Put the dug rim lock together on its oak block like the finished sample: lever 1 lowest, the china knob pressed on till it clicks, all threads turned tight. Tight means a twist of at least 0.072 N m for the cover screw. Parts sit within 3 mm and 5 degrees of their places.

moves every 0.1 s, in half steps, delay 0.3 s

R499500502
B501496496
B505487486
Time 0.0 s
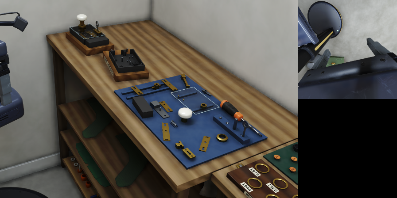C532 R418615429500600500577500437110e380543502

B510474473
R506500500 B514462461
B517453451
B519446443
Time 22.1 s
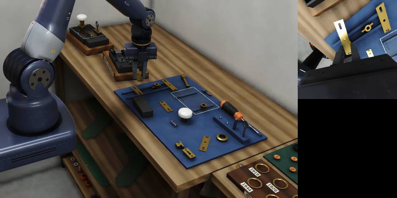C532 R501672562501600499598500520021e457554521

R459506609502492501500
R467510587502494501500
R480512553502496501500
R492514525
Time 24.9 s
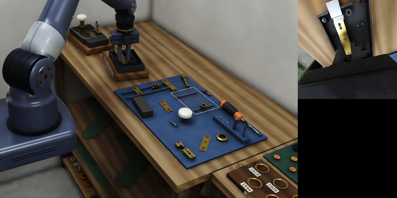C532 R487678603500600500595500531021e454568545

R501504498
R501502498
hold
hold
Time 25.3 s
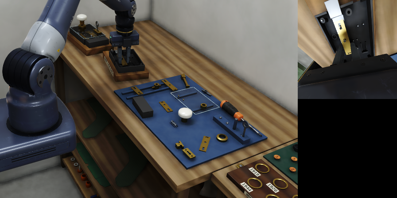C532 R487680603500600500595500531021e454569546

hold
R499498498500500500510
R499498498500500500504
hold
hold
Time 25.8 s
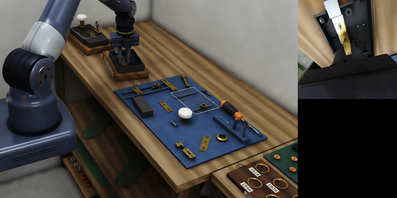C532 R487680603500600500595500531021e454569546

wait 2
R501488498
R503476497
R511462490
R523456481500498500507
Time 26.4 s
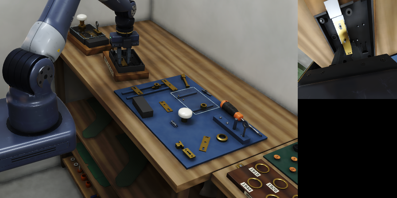C532 R487680603500600500595500531025e454569546

R548468467500494500500
R573486451500490500500
R594498440500488500500
R607502431500486500500
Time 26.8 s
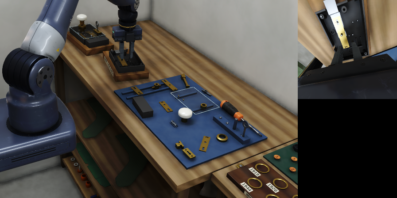C532 R491672601500600500595500532031e454566542

R610512427500484500500
R605524430500486500500
R592536439498488499500
R573540451499490498500
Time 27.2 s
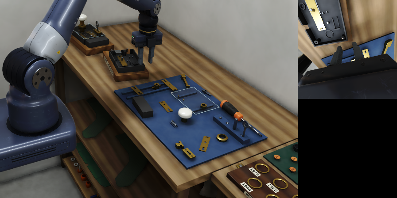C532 R512672587500600500591500541032e463566536

R545530468501494498500
R521516485
hold
R501500498
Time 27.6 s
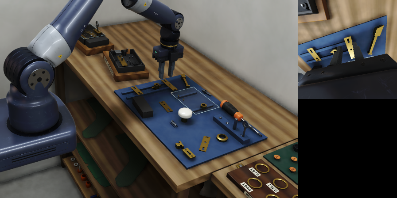C532 R530680575499600500587501549032e476572532

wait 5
R496498499
hold
hold
hold
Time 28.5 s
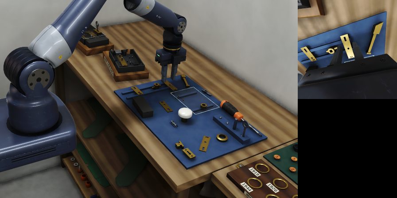C532 R532682574500600500587500549032e478574532

R501508498
R501516496
R501516496
R499510498
R498506499
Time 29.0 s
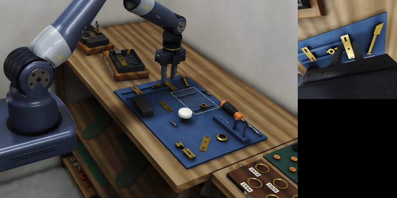C532 R531682574500600500587500549032e478574532

R499504498
hold
hold
R498498499500500500468
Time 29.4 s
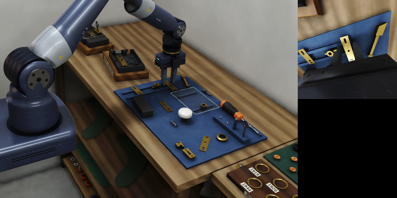C532 R532686574500600500587500549032e479576533

hold
hold
hold
hold
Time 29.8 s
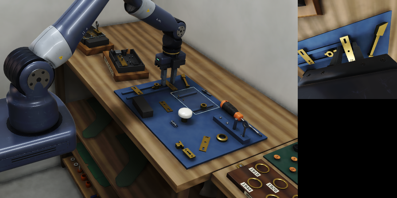C532 R532686574500600500587500549029e479576533

hold
R499492498
R499480498
R493458502
R482440512500502500500
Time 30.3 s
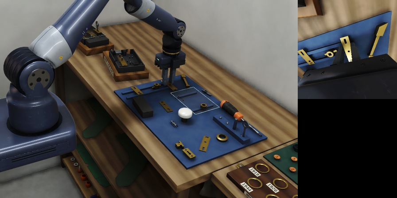C532 R532686574500600500587500549021e479576533

R459442529500504500500
R441456545500506500500
R420474560500510500500
R408490569500512500500
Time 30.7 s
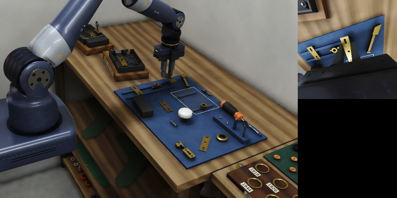C532 R529676576500600500588500548021e475572532

R403498572500512500500
R403500572500512500500
R405498570502512501500
R410500568501510502500
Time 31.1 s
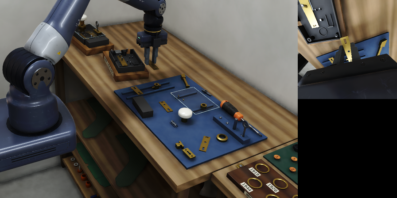C532 R511672591500600499591500541021e466568536

R421506558501508502500
R439510544500508500500
R462512527
R482512512
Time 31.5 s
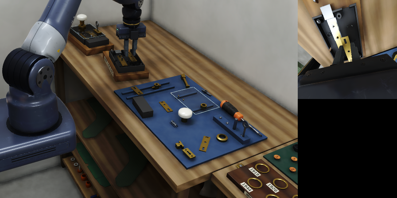C532 R491672607500600499594500534021e456568544

hold
hold
hold
hold
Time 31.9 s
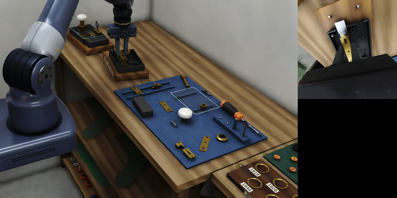C532 R484675612500600499595500531021e452571549

hold
R501498496
hold
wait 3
R498500499
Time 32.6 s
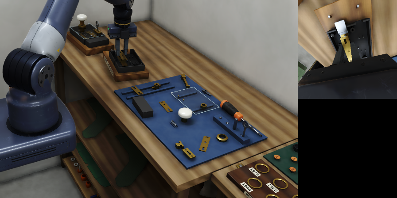C532 R484675612500600499595500531021e452571549

hold
R498502499
hold
R501502498
R501504498
R499504498
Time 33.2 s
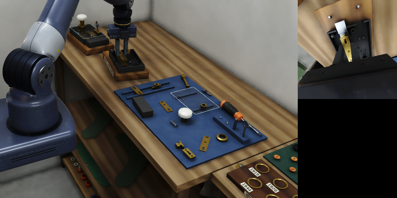C532 R484676612500600499595500531021e452571549

R499504498
R499504498
R501504498
R501504498
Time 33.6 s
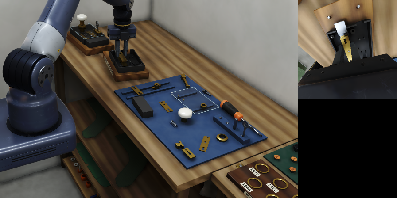C532 R484677613500600499595500531021e452572550

R499504498
R499506498
R499508498
R501506498
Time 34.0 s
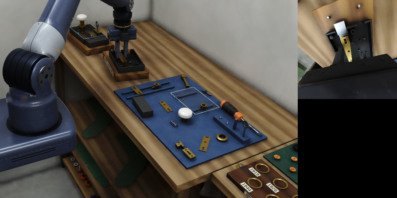C532 R484678613500600499595500531021e453572550

R501502498
hold
hold
R499498498500500500510
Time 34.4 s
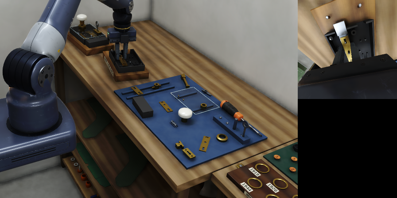C532 R484680613500600499595500531021e453573551

R499498498500500500506
hold
hold
hold
hold
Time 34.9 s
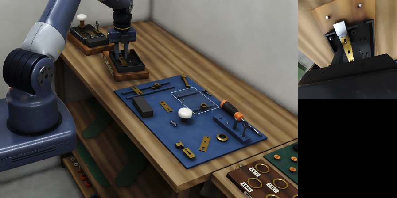C532 R484680613500600499595500531027e453573551

R501488496
R502476492502502501505
R510468478502504501500
R523466459500506500500
R539476430500510500500
R551492406500514500500
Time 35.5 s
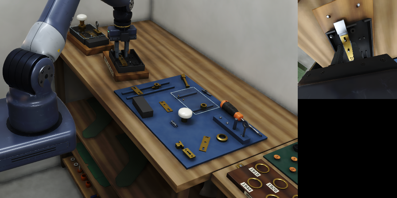C532 R484677612500600500595500530032e453572550

R562498390500516500500
R565498385500516500500
R566498381498516499500
R567498379498516499500
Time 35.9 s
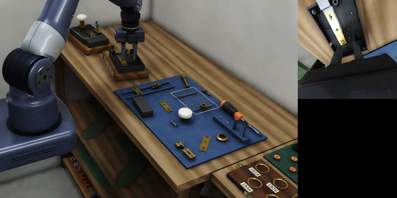C532 R494673595500600500598500522032e455565540

R566498381500516500500
R566498383500518500500
R566500381498518499500
R566500381498516499500
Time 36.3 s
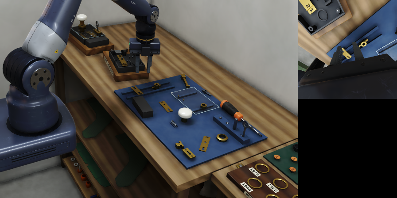C532 R508673569500600500600500510032e461559527

R566498381500516500500
R566498383500518500500
R566498383499518498500
R566500383499516498500
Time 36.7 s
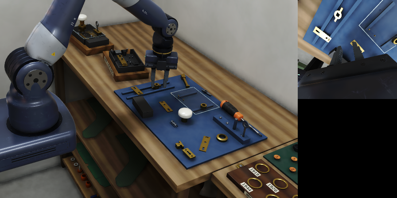C532 R522673543499600500600501497032e467557515

R565500385498516499500
R568502381498518499500
R566514383498516499500
R562528388500516500500
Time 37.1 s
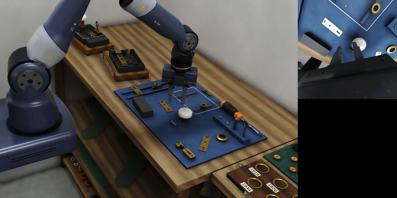C532 R536673517500600501599501483032e474558503

R554538403500514500500
R545544421499512498500
R527534451499508498500
R513520474
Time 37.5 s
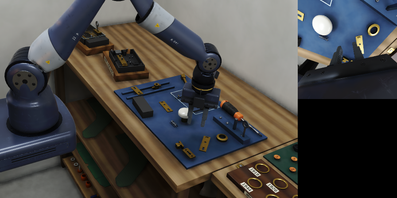C532 R550677492499600501596501471032e484564492

hold
hold
hold
hold
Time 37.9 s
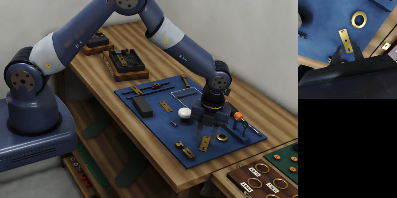C532 R555684482500600501594501467032e491571486

hold
R498500501
hold
R498498501
hold
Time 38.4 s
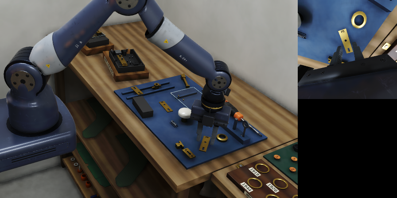C532 R555684482500600500594500467032e491571486

hold
R500508500
R500516500
R500516500
R498512499
R498506499
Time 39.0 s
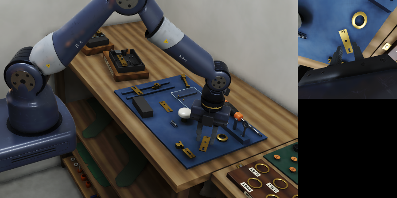C532 R555685483500600500594500467032e491572486

R498504499
hold
R498500499500500500468
hold
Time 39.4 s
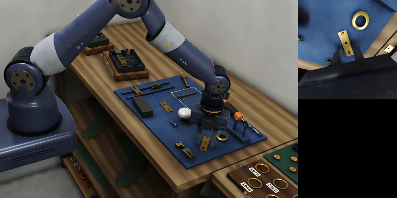C532 R555688483500600500594500467032e492573486

hold
R498498499
hold
hold
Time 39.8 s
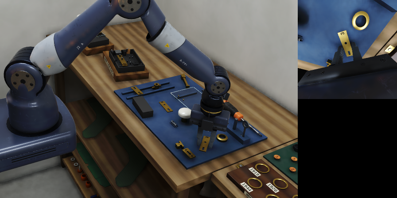C532 R555688483500600500594500467022e493573486

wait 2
R500488500
R498474501500502500500
R491450512500508500500
R482432528500516500500
R466436557500530500500
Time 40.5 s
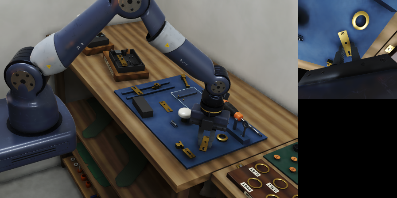C532 R555687483500600500594500467021e492573486

R451454584500546500500
R440476604500558500500
R433492613502564501500
R432498617502566501500
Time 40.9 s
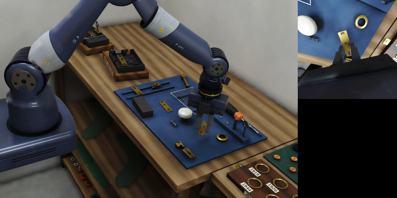C532 R552675489500600500589500454021e485565489

R432498617502566501500
R432500619502566501500
R430500618502566501500
R432498617502566501500
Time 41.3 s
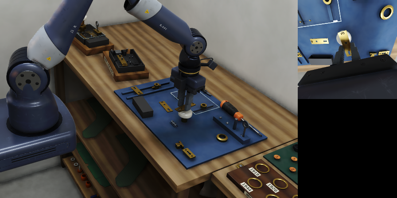C532 R538672514500600500559499419021e475559501

R432500617502566501500
R432500619502566501500
R432500619502568501500
R432500617501568502500
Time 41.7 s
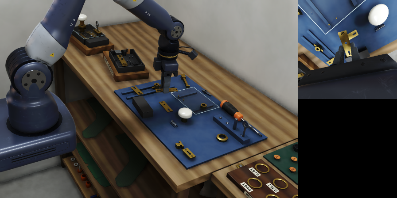C532 R524672540501600500512499401021e468557512

R434498619502566501500
R432498619502566501500
R433500615502566501500
R432500617502568501500
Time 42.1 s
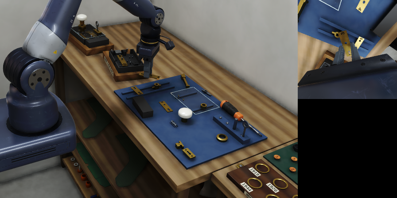C532 R509672567500600499462499407021e462558524

R435500615502566501500
R443504599502556501500
R455508577502546501500
R471510548502530501500
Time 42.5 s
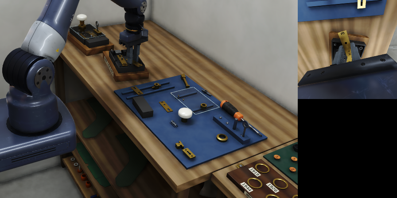C532 R494672593500600499422500437021e456563538

R486512523502516501500
R496508507
hold
hold
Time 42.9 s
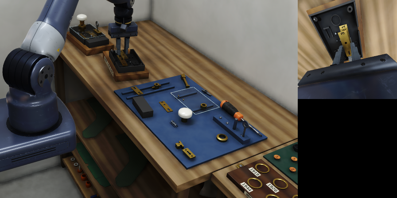C532 R485674611500600499406500467021e452570548

hold
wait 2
R502498494
hold
hold
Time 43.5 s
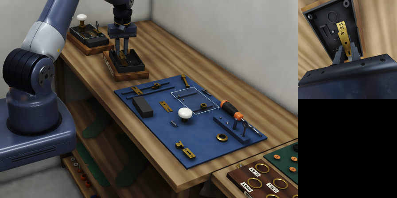C532 R484675613500600500405500470021e452571549

hold
R499498498
R499500498
R499502498
R499504498
R499504498
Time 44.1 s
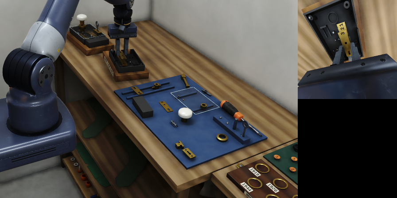C532 R484675612500600500405500470021e452571549

R499504498
R499504498
R499504498
R499504496
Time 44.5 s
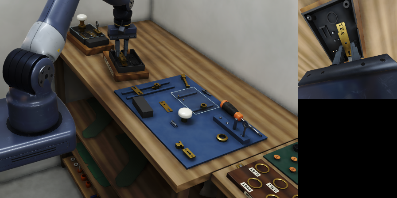C532 R484676612500600500405500470021e452571549

R501504496
R501504498
R499504498
R499504498
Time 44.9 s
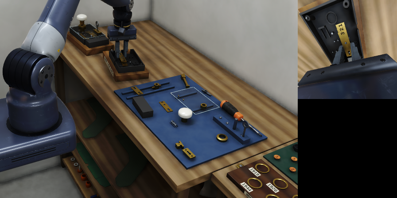C532 R484678612500600500405500470021e452572549

R501504498
hold
hold
hold
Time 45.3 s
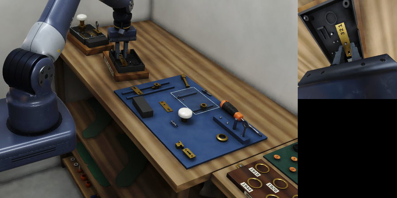C532 R484679612500600500405500470021e453572550

R499498498500500500510
R499498498500500500506
hold
hold
hold
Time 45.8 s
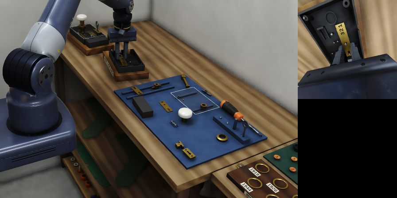C532 R484679612500600500405500470026e453573550

hold
R501486496
R502476492500500500505
R510470478
R521472460500498500500
R540480432500496500500
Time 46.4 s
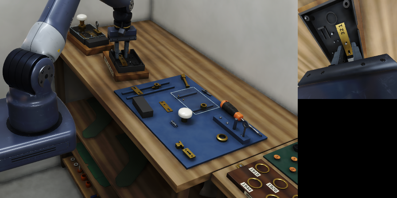C532 R484678612500600500405500470027e453572550

R553492406500496500500
R562498390500496500500
R565498387500494500500
R567498385498494499500
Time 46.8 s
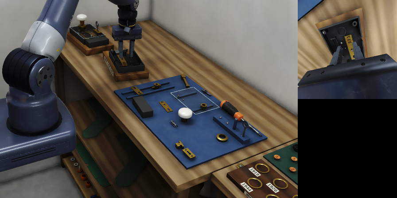C532 R491673601500600500405500468032e454567543

R568498381498496499500
R568500381500496500500
R568502383500496500500
R568512383498494499500
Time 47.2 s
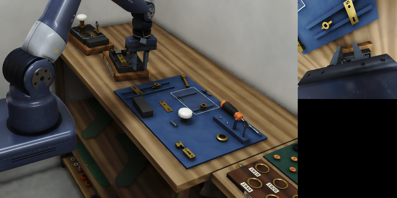C532 R505673576500600500407500464032e460561531

R564526389498494499500
R557540401
R545544421498498499500
R528534449
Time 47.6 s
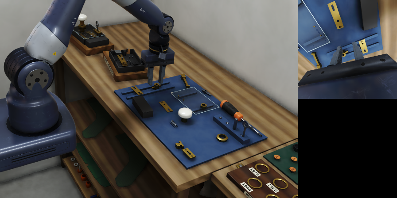C532 R519675550499600500408499461032e467558519

R512518476501498498500
R504506491
hold
hold
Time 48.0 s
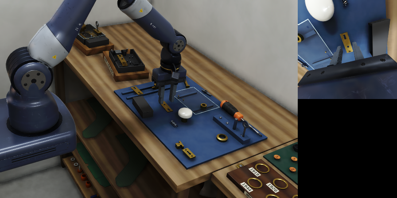C532 R528683535499600500409499459032e476562513

hold
hold
hold
R498500501
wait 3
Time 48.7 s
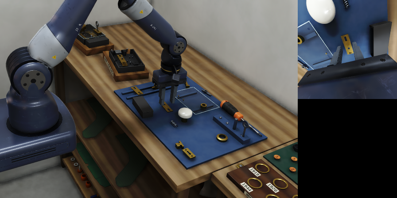C532 R528684535500600500409500459032e476562512

R499506498
R499514496
R499516496
R499512498
R498508499
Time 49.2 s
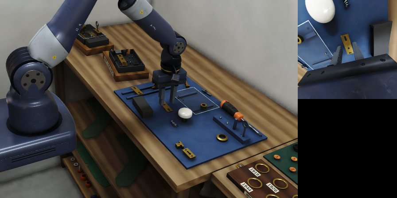C532 R528684535500600500409500459032e477563513

R498504499
hold
hold
R501500498500500500468
